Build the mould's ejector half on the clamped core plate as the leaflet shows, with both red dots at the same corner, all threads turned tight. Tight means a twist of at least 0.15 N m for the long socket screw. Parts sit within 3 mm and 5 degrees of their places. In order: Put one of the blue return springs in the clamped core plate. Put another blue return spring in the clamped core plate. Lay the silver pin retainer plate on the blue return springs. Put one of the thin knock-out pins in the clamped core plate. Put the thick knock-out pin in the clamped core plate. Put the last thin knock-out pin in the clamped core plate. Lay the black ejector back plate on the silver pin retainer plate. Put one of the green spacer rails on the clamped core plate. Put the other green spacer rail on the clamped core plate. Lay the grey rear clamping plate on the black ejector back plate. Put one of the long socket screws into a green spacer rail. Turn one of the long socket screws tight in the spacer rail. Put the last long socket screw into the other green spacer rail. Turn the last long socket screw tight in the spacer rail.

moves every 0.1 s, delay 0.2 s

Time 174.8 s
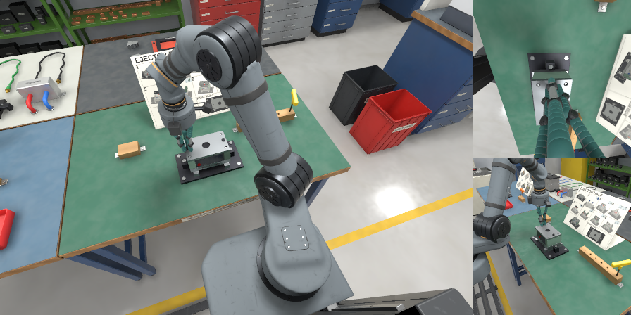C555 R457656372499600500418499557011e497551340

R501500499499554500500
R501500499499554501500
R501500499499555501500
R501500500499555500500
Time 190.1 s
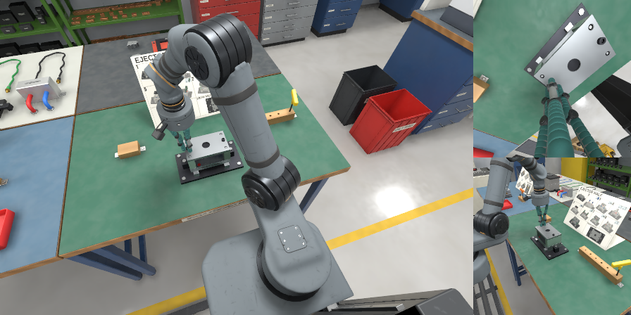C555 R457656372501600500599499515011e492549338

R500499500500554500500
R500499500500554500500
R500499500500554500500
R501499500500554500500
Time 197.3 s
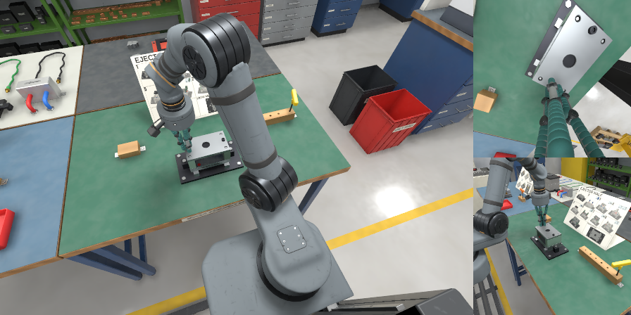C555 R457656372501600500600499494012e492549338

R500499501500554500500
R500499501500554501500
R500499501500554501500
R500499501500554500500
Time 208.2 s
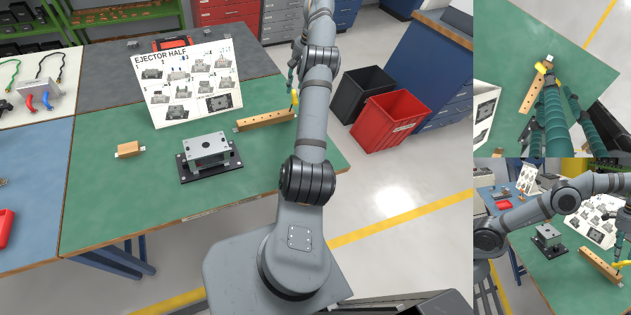C555 R561645436501600501600499498051e551581378

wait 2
Re496503503
R500501501e495504504
R501505503e497511507
R502509506e502523510
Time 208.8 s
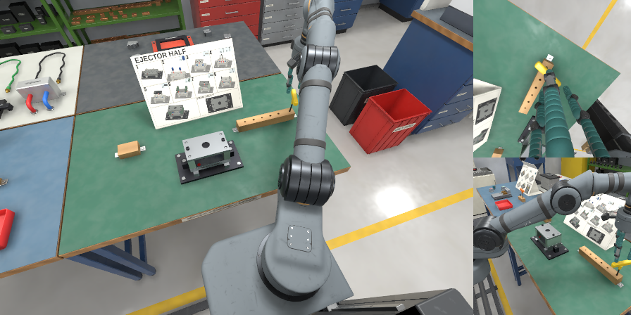C555 R561645436501600501600499498051e551581378

R504513506e503528511
R504516506e502520507
R502516504e499514505
R501514503e499512504
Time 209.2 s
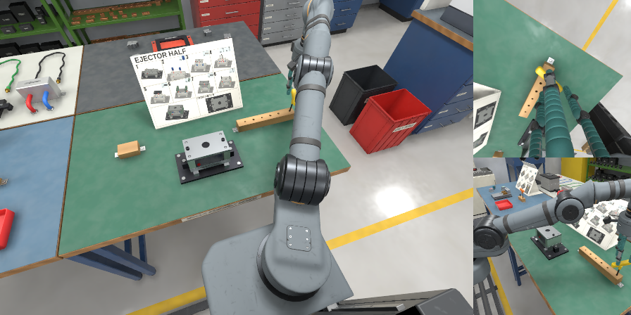C555 R562650438501600500600499498051e550589382

R500512502500500500500e499504502
R500508501e496497500
R500505501e497496499
R500503501e500496499
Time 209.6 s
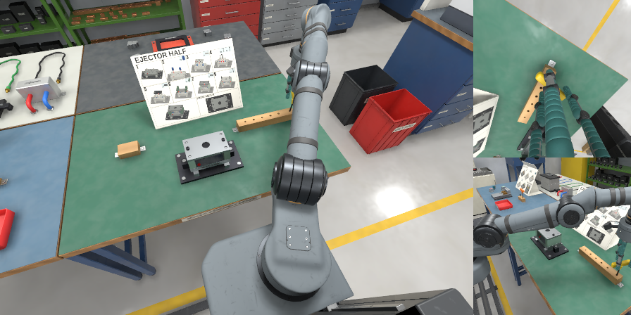C555 R563655439501600500600499498051e550594383

hold
hold
hold
R499500500500500500464
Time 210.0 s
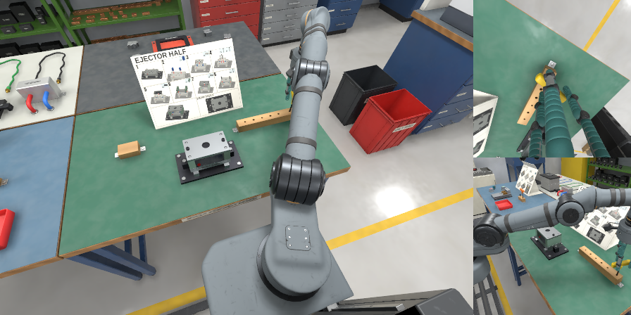C555 R563657439501600500600499498051e550592383

hold
hold
hold
hold
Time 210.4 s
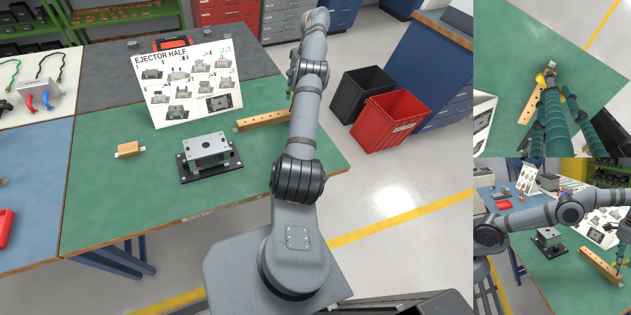C555 R563657440500600500600500498044e550592383

hold
hold
hold
hold
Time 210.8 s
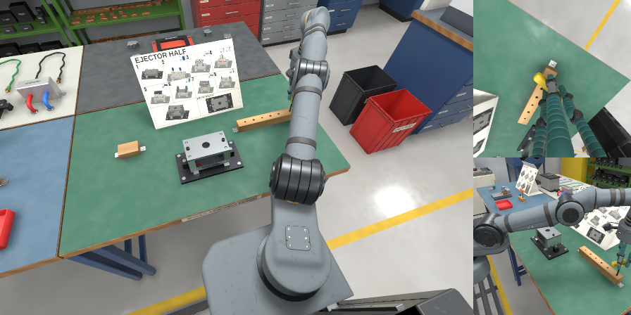C555 R562657440500600500600500498028e550592383

hold
R501500500500507499500
R500500499500515499500
R499500499500524499500
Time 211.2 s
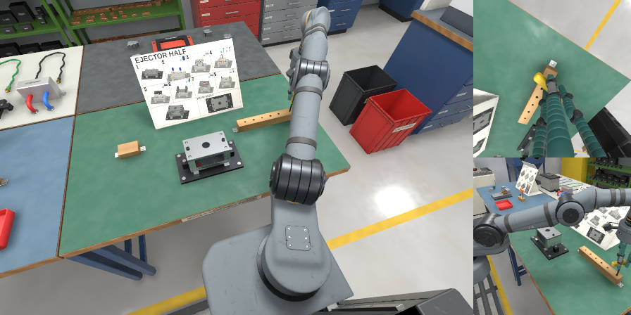C555 R562657440500600500600500496027e550592383

R497500498500531499500
R497500498500536500500
R497500498500539500500e496509503
R498500499500539500500
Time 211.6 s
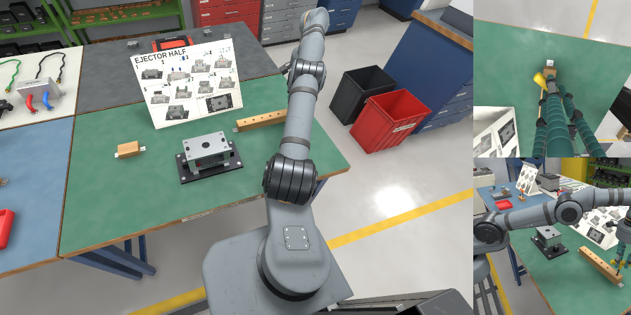C555 R562657439501600500590500457027e547593382

R498500499500537501500e499502500
R498500499500531501500
R498500499500524500500
R498500499500515500500
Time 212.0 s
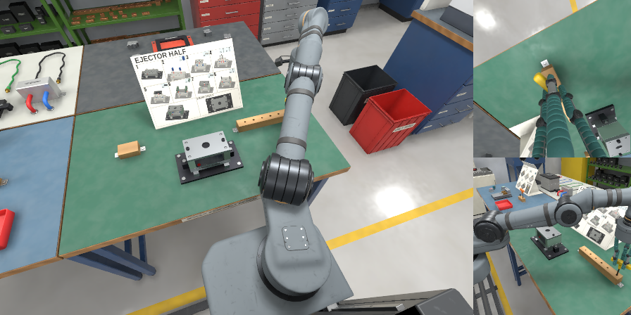C555 R561657438501600500558499418027e546595383

R499500500500508500500
R499500500500504501500
hold
hold
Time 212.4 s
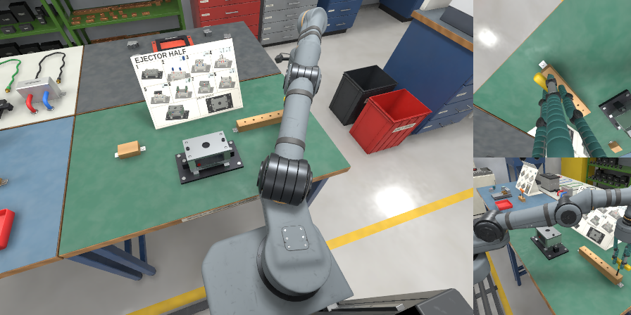C555 R561657438501600500534499406027e545596383

hold
hold
R499500500500500500516
hold
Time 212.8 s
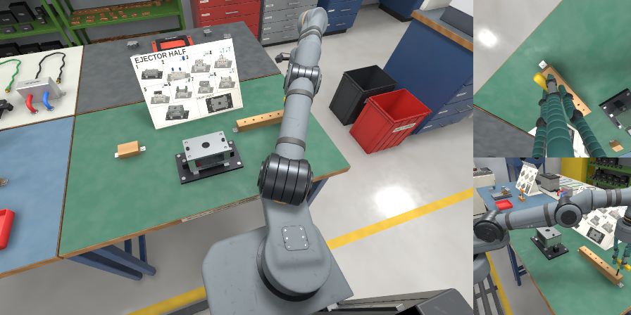C555 R561657438501600500533499406027e546596383

hold
hold
hold
hold
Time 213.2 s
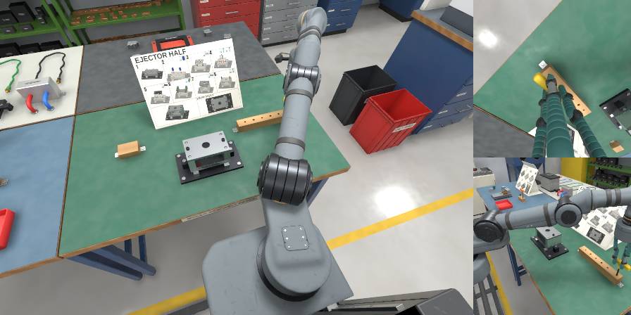C555 R561657438501600500533499406027e545596383

hold
hold
R501499500
R501493500
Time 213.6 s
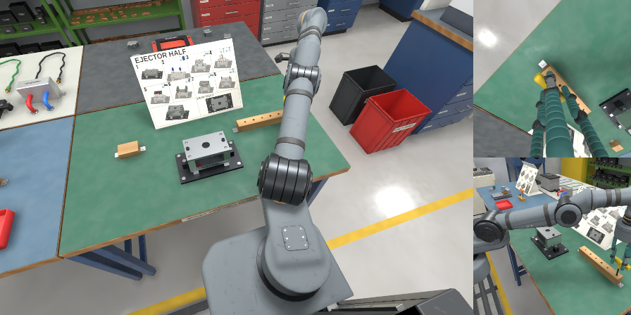C555 R560657438501600500533499406043e545596383

R500487499500500500503
R501480497502502500500
R499476496505504500514
R497479494507506499500
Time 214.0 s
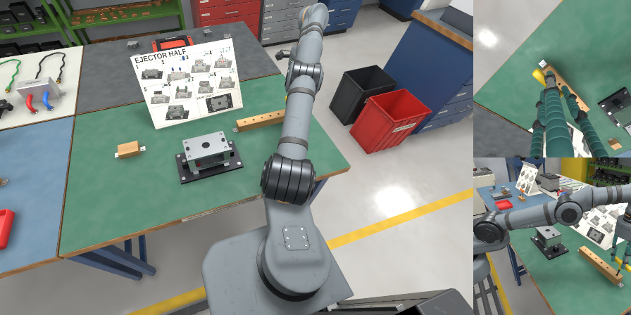C555 R560653438501600500533500406046e546594383

R497484491507508499500e480487479
R499487490508509499500e480486474
R501485489509510499510e481487471
R499481487512512499500e479486464
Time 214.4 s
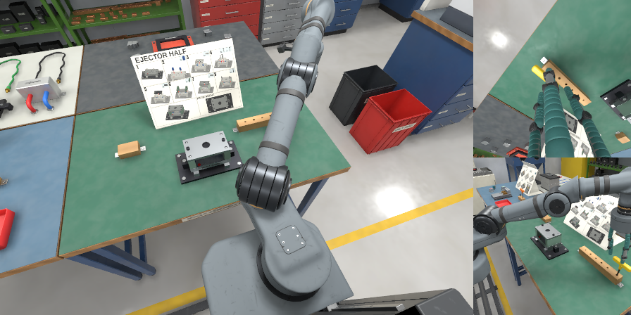C555 R560645436501600509525509404058e540588376

R498478485514514500517e479489458
R498476483515515501500
R499476483515515502516
R499478484514514503500
